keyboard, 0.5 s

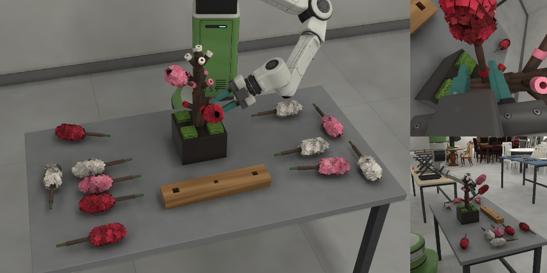R 44 1075 1463, -86 48 -17, -51 -79 35, 32. Base. Camera 2005, 1 63 77, 100 -1 0

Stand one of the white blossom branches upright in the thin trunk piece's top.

> d99 f15 w28 i10 q4 l15
